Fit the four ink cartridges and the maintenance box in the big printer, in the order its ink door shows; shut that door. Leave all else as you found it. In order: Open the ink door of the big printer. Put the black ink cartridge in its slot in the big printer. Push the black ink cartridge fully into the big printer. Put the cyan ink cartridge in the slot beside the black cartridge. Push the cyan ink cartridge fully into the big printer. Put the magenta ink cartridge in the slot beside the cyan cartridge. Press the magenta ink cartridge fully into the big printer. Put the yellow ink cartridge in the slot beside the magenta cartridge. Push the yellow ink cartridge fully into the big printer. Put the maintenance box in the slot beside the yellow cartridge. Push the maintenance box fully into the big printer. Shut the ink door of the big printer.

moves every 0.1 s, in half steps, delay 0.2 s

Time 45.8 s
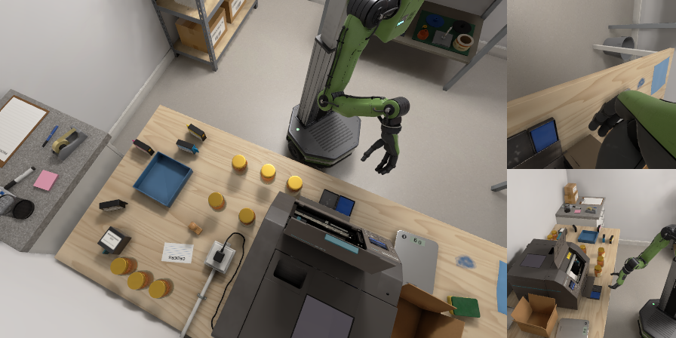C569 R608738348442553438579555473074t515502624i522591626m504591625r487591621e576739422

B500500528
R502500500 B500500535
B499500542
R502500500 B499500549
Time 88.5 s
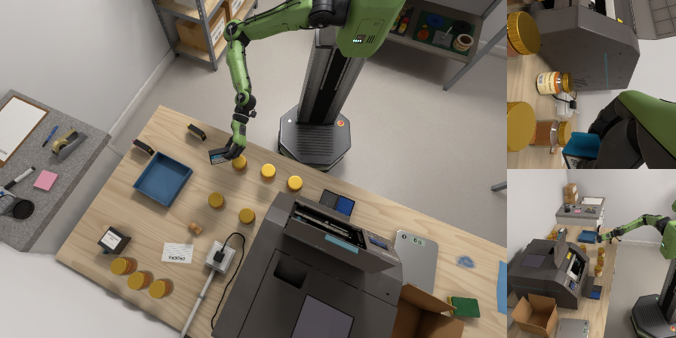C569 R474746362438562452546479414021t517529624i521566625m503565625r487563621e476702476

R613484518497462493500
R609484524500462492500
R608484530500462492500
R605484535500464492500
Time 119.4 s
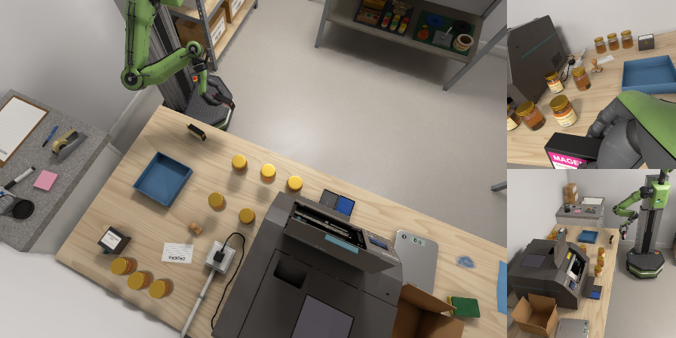C569 R467747429571566476457515411021t515527624i521564626m504563626r488562622e377728439

R502498502 B568503540
B567503539
B565502537
B561502533
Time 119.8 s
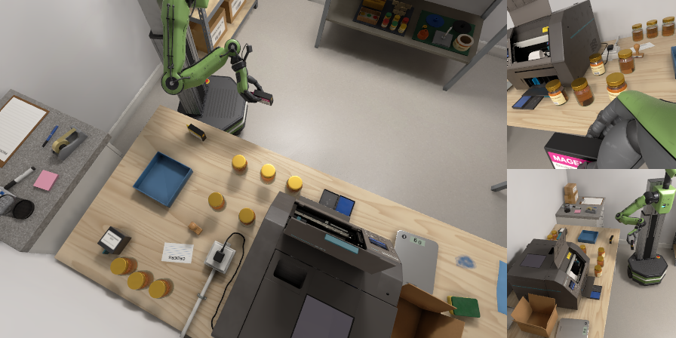C569 R511747436573567485468515407021t515527624i521564626m504563626r488562622e420728435

B556502532
B550502529
B542501523
R496498501 B533501518
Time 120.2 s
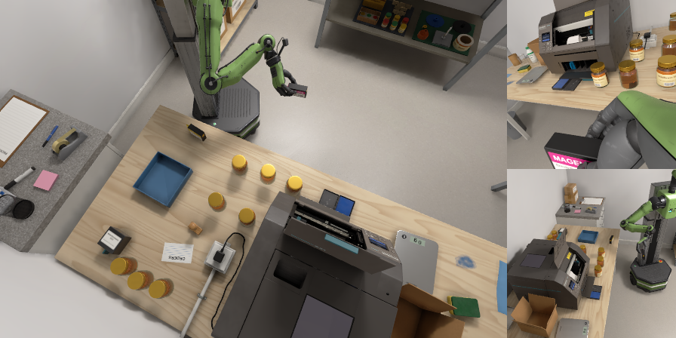C569 R546747445574567492477515404021t515527624i521564626m504563626r488562622e456728435

R494498499 B524501513
R494498499 B514501508
B506501502
B504501498
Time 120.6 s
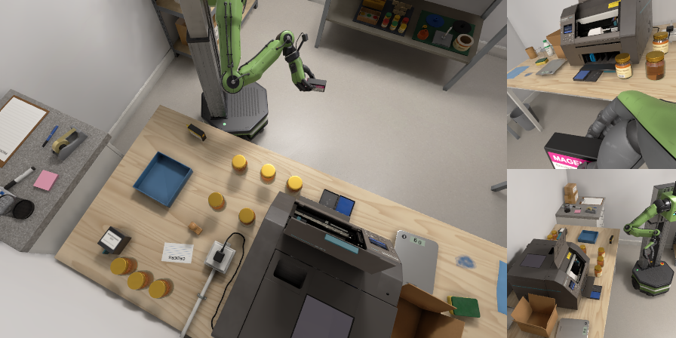C569 R561747449574567495481514403021t515527624i521564626m504563626r488562622e471728436

B509500495
Rt500531488i500482494r500494498 B516500491
B523500486
B530500482
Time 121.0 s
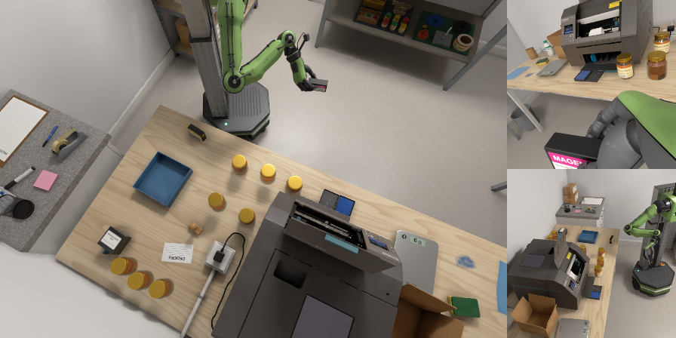C569 R563746448575566494480515403021t515527624i521564626m504563626r488562622e474728436

B536500478
R500500500 B541499475
B545499471
B550499470
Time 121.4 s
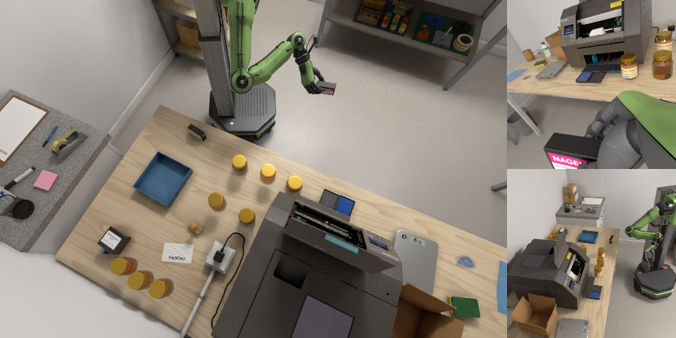C569 R573747443574566490475514404021t515527624i523563626m504563626r487563622e483728436

B555498468
B560498464
B563498463
B566498463
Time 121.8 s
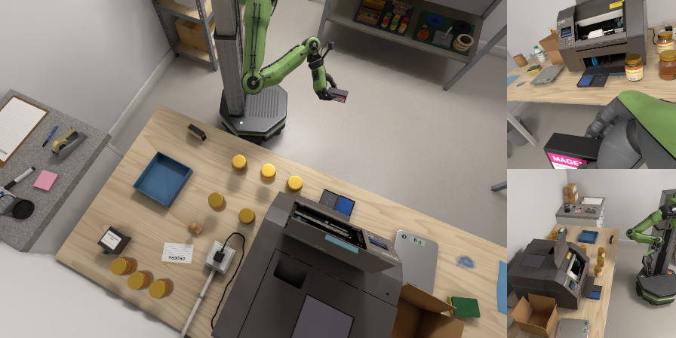C569 R584747434573566484467514407021t515527624i523563626m504563626r487563622e492728434

B568497461
B571497459
B572497459
R500500500 B573497460
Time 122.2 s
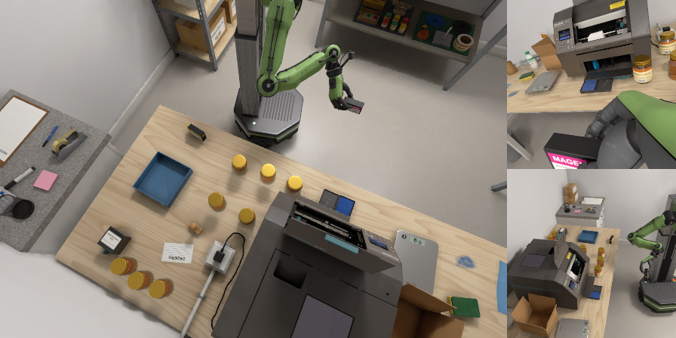C569 R600747421571566476456514411021t515527624i523563626m504563626r487563622e508728431

Rt501531488r501493497 B574497459
B574497460
B573497460
Rt501531488i498482493m500491497r500494498 B571497461
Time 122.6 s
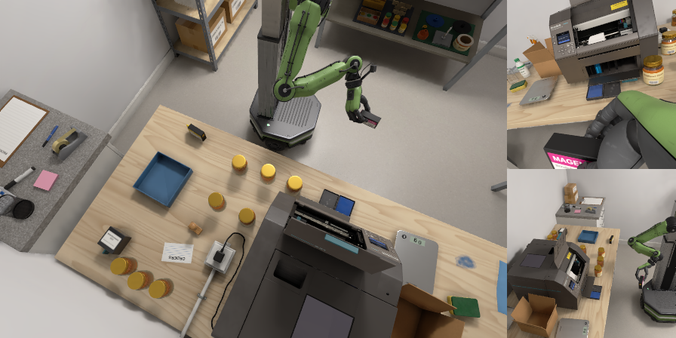C569 R615747403567566467446514417021t515527624i523563626m504563626r488563622e525727425

B569497462
B567497464
B564497466
B561497469
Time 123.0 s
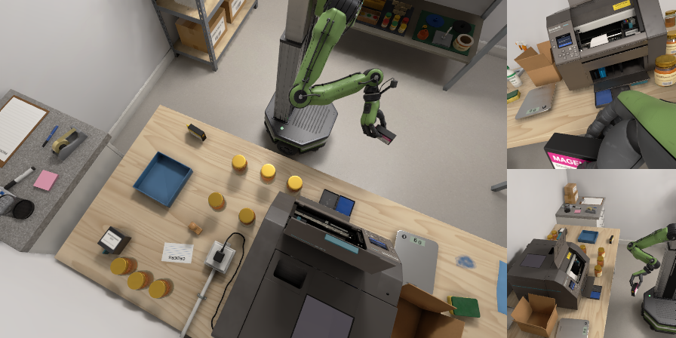C569 R628747383562566459435514425021t515527624i522563626m504563626r487562622e544727416

B557498471
B553498473
B547498475
B542498477
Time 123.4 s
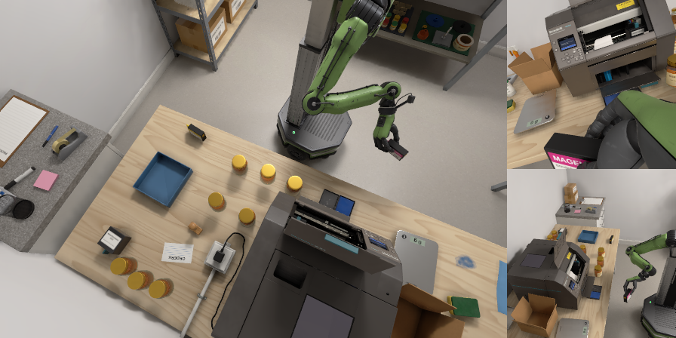C569 R637747369559567454429514431021t515527624i522563626m504563626r487562622e554727410

B537499481
R500498502 B531499485
B525499488
B519499490
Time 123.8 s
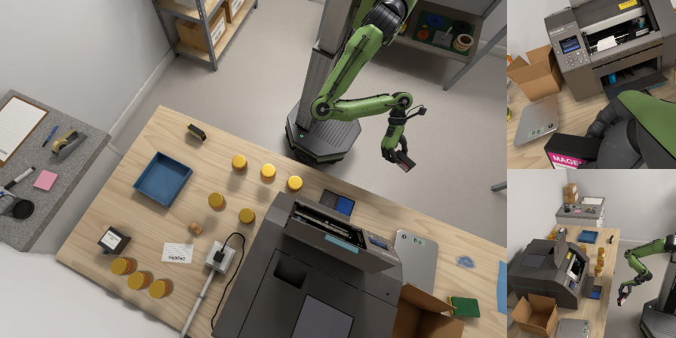C569 R642747356555567449424514436021t515527624i522563626m504563626r487562622e564728402

B513499493
B507499496
hold
hold
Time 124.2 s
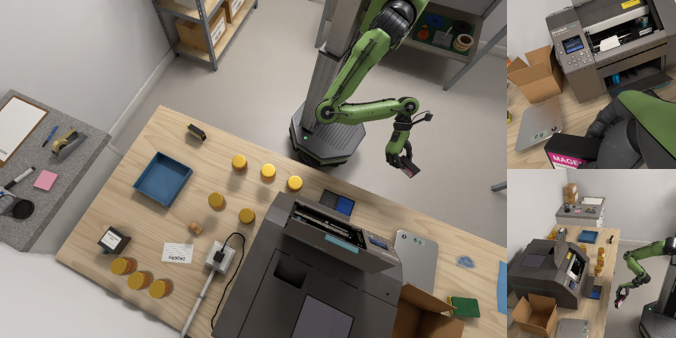C569 R644747352554567448423514438021t515527624i522563626m504563626r487562622e567728399

hold
hold
hold
hold
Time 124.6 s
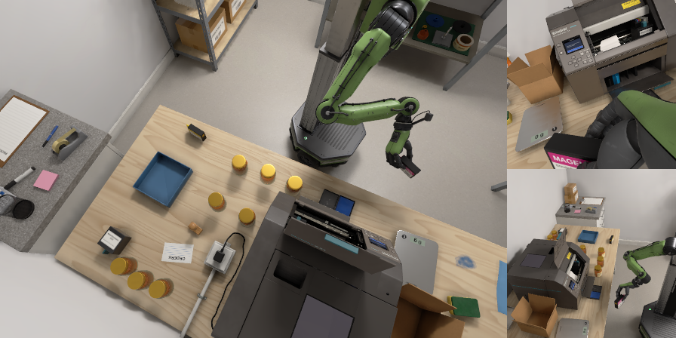C569 R644747352554566448423514438021t515527624i522563626m504563626r487562622e567728399

hold
B500500500
R500492500e500492500
R500484500e500486500
R500484502e500486500
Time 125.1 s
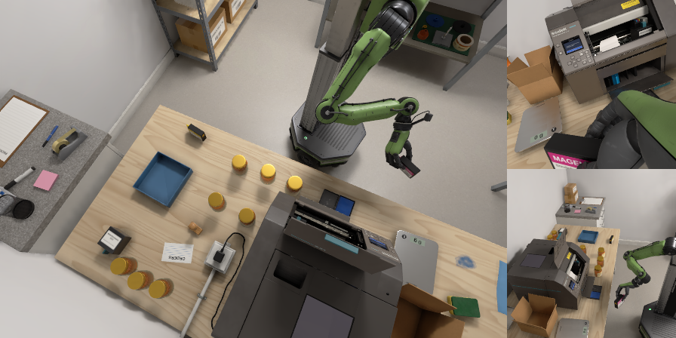C569 R644747352554566448423514438021t515527624i522563626m504563626r487562622e567728400

hold
R500500500
hold
hold
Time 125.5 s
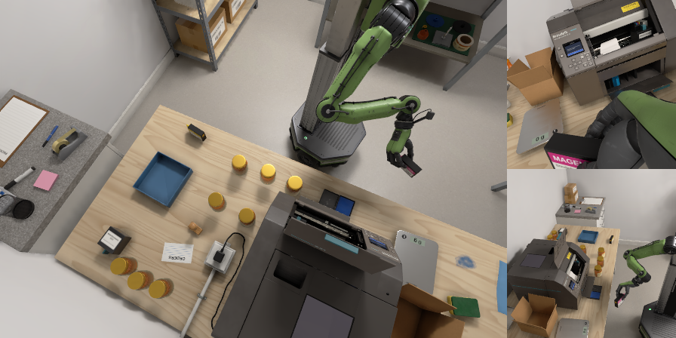C569 R644744352554566448423514438021t515527624i522563626m504563626r487562622e567725400

hold
R486512479502512502500
R469526453501524504500
R453536438503532507500
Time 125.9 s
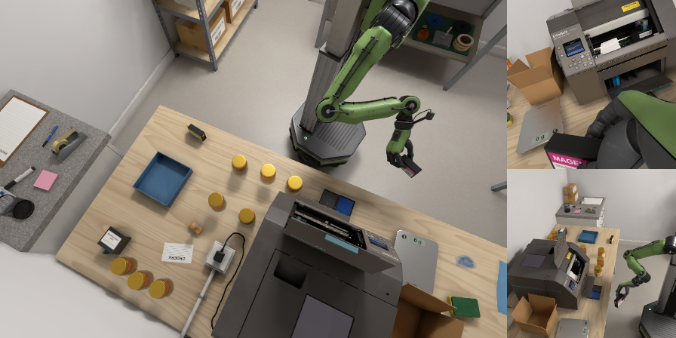C569 R644745352553567448422514439021t515527624i522563626m504563626r487562622e567725400

R443540430503538507500
R432544430502542509500
R425544434502544509500
R420542441502546509500
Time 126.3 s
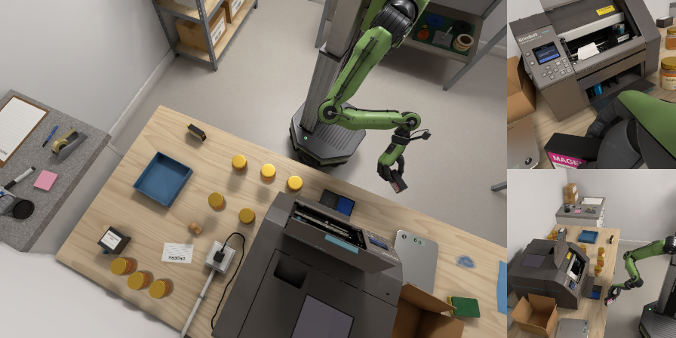C569 R632753337535570438409511461021t515527624i522563626m504563626r487562622e569726398

R415540446502546509500
R409538456502546511500
R405538463502548511500
R403536473504548511500
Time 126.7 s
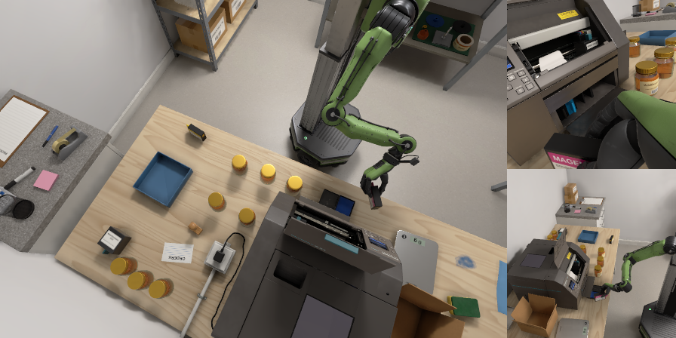C569 R613763324508573432400505494021t515527624i522563626m504563626r487562622e573727397

R406534481504546511500
R413530489502542511500
R424524491502534509500
R442518486503522507500
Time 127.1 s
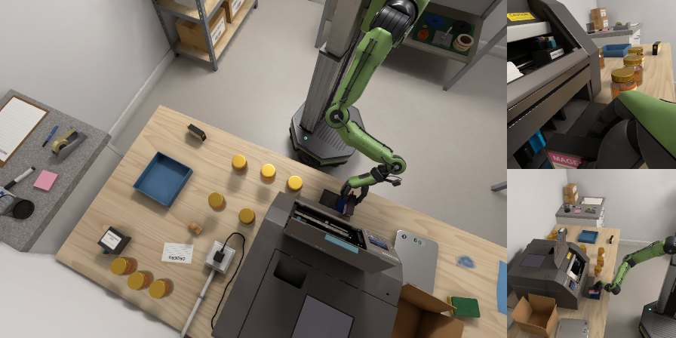C569 R592771319479574436404497528021t515527624i522563626m504563626r487562622e577728395

R461512482502512502500
R480506488
hold
R500498500500500500500
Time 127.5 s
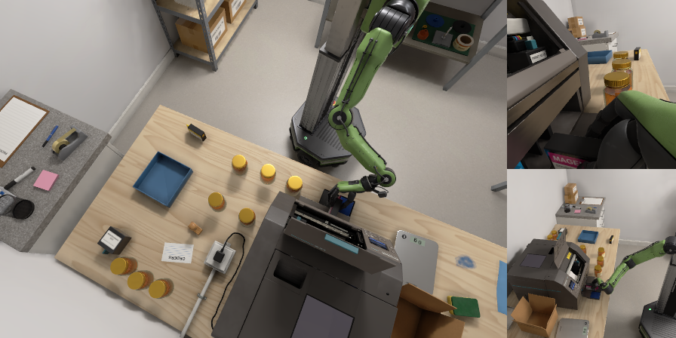C569 R580775316467574441410493542021t515527624i522563626m504563626r487562622e580728393

hold
hold
R491502482498500498500
R482506466497500495500
R479504461499498496500
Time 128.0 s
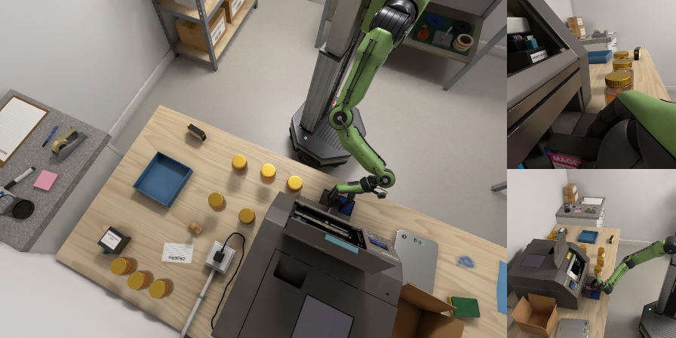C569 R580775315467574442410494542021t515527624i522563626m504563626r487562622e581728392

R480500466500496498500
R485498475500494498500
R487498481
R489498484500496500500
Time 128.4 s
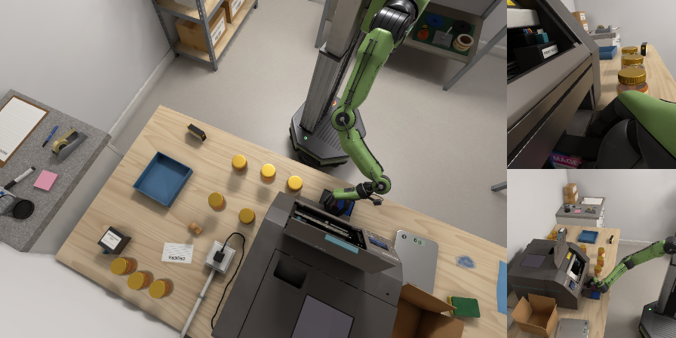C569 R575776307470575441409496541021t515527624i522563626m504563626r487562622e583726389

R491498484500496500500
R496500491500496500500
hold
hold
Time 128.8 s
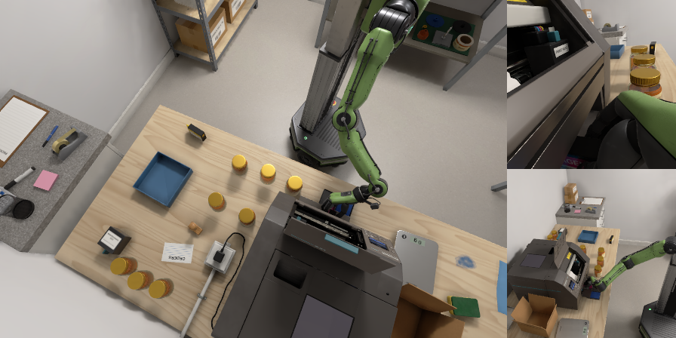C569 R573776303473575440408497538021t515527624i522563626m504563626r487562622e583725388

hold
Rt500516495i499490497m500496498r501497499
Rt500499500i500499500m500499500r500499500
Rt500499500i500502500m500502500r500502500
Rt500498500i500503500m500503500r500503500
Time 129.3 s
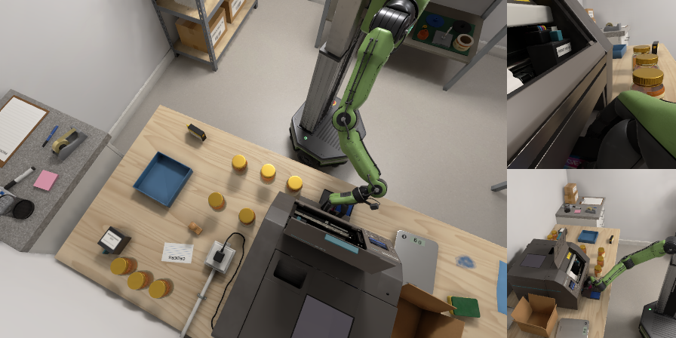C569 R573776303473575440407497537022t515526624i521563626m504563626r488562622e583725388

Rt500498500i500504500m500504500r500505500
Rt500494500i500508500m500508500r500509500
Rt500491500i500511500m500512500r500512500
Rt500493500r500510500
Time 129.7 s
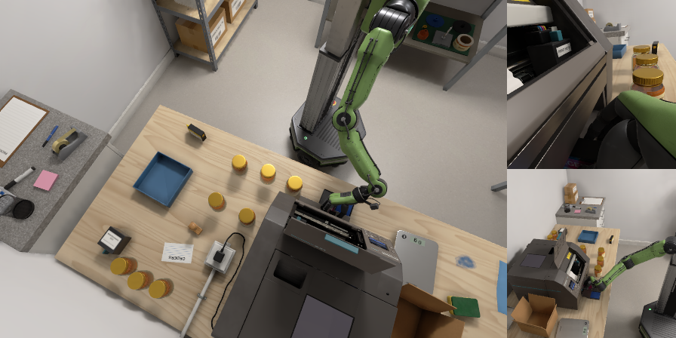C569 R573776303473575440407497537029t515523625i522567626m504567626r487566622e583725388

Rt500497500
hold
hold
hold
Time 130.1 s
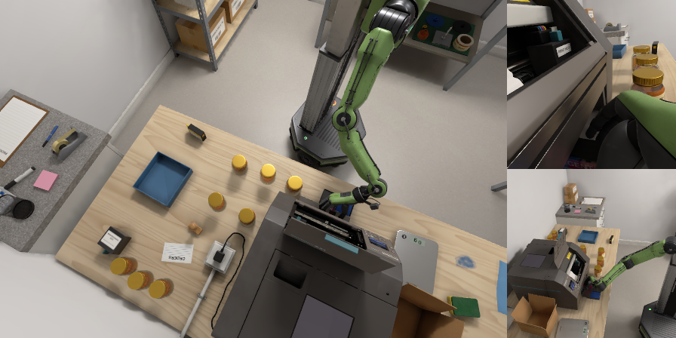C569 R573776303473575440407497537047t515516625i522577626m504578626r487578622e583725388

R507500514498500502500
R519502536497500504500
R528504554497500504500i499500500
R532508557
R531514549502498500500
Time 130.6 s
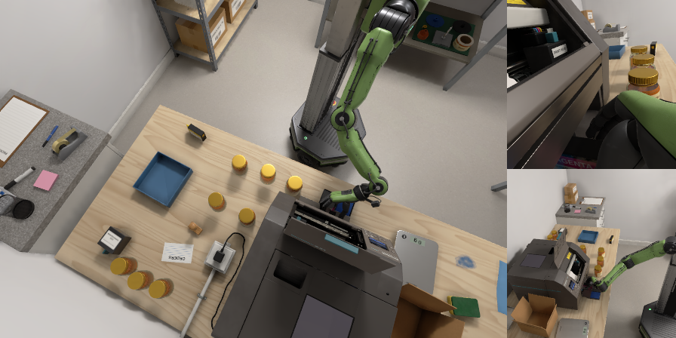C569 R576776308472574439407495537046t515516625i522577626m504578626r487578622e580727392

R534518535503494496500
R535516521503494495500
R533508511503494495500
R526500501501494494500
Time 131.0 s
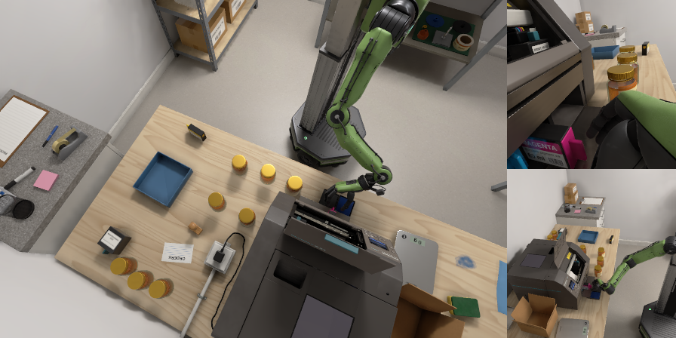C569 R582779317473574438407496535046t515516625i521577626m504578626r487578622e578729395

R520498494499494496500
R508500489
R497500485500498500500
R490500478500498500500
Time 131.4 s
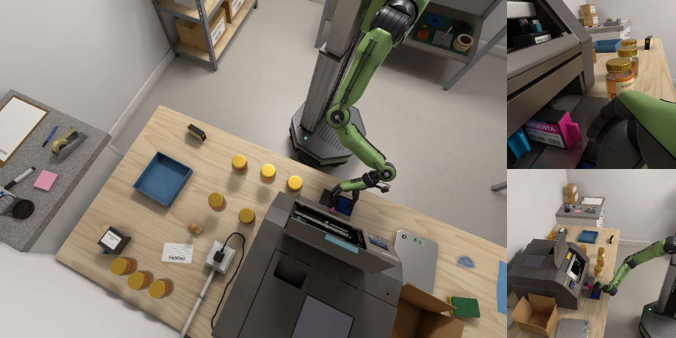C569 R588780318479575438405499531046t515516625i521577626m504578626r487578622e579730396

R484498466
R480498457500498498500
R477500451500496498500
R478500455498496498500
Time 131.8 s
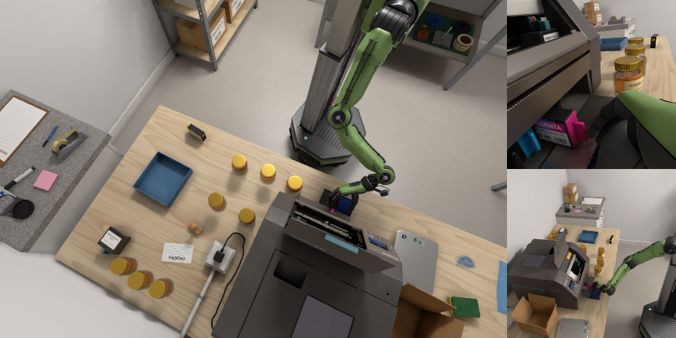C569 R585780312480576438405500530046t515516625i521577626m504578626r487578622e581729393

R483498464498496498500
R487498473
R488498477500500498500
R492498480498500498500
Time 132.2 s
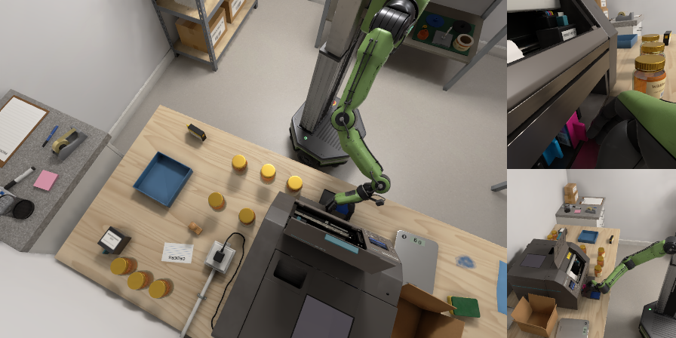C569 R581780303483576437404501527046t515516625i521577626m504578626r487578622e584727390

R491498482498500498500
R494498487
R497498493
Ri502501500
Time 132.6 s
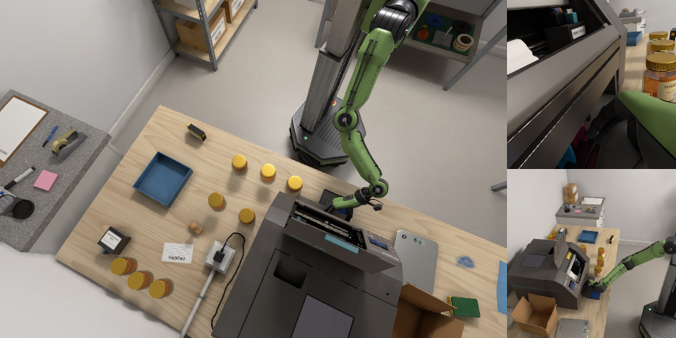C569 R579780299484576437404503527046t515516625i520577626m504578626r487578622e585726388

hold
Ri502502500
R505496507t500492500i503510500m500507500r500508500
R519490530499500506500t500486500i504519500m500513500r500514500
R526478552500504508500
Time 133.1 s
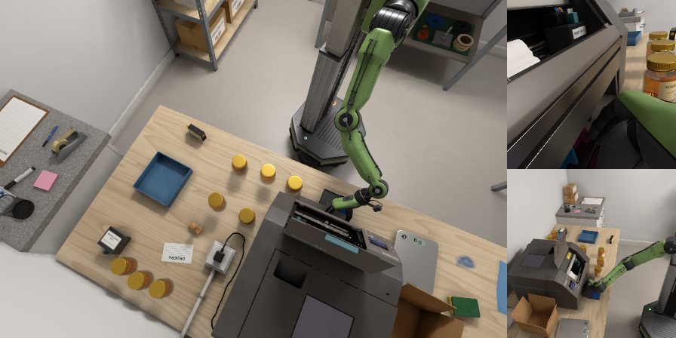C569 R579779299484576437404503528046t515516625i519576625m504578626r487578622e586726388

R531458561502506511500i500506500
R545444552500496510500i498499500
R563440531499478504500
R577448511498464500500
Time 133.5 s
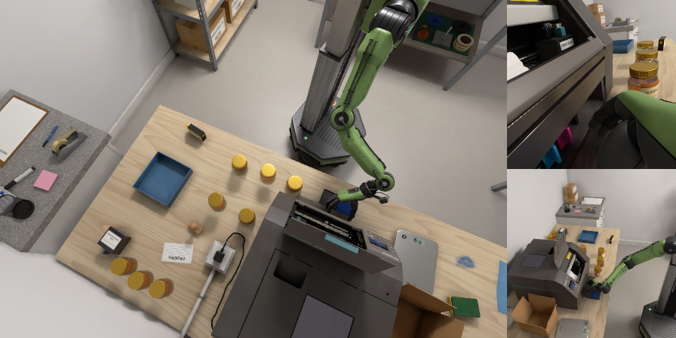C569 R584774308479575437405498530074t515503625i523594625m504590626r487591622e581727391

R583462502497458495500
R587472501495454493500
R591476504496452491500
R591476512495452493500
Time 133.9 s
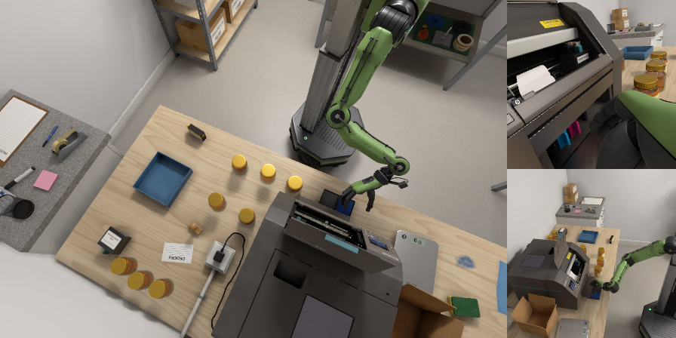C569 R602763311497573432400498503074t515502625i521592625m504591626r487592622e576725392

R590472518495452493500
R591470526495450495500
R591470534495450495500
R587470544495452495500
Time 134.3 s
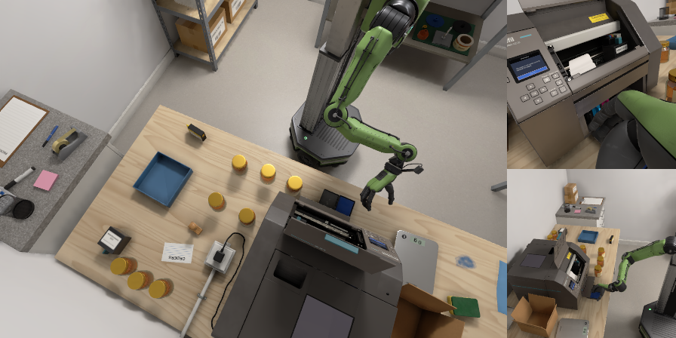C569 R623757314525570434405503468074t515502625i521592625m504591626r487592622e573724393

R586468550495454495500
R581466555493454495500
R576466558493456495500
R566470558495460495500
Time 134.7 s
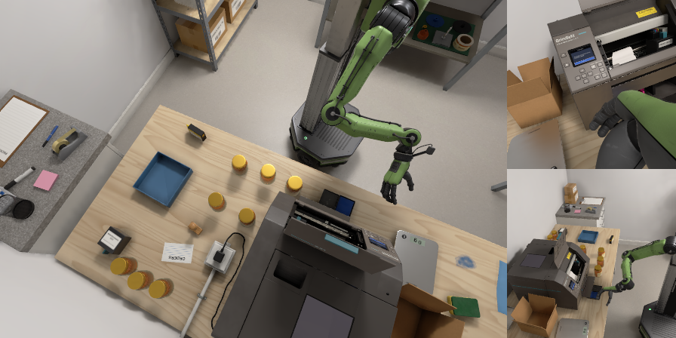C569 R640751323546567442420504440074t515502625i521592625m504591626r487592622e571723394

R557474554495466495500
R544478547495472497500
R533482539496478497500
R521488527496484497500
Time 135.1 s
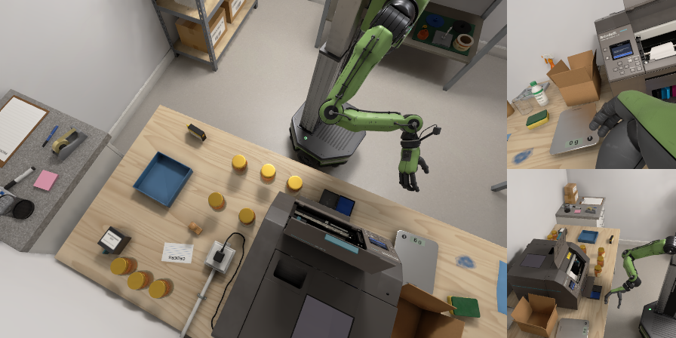C569 R657743337565562457443502418074t515502625i521592625m504591626r487592622e568722395

R510494512
hold
R502502500
hold
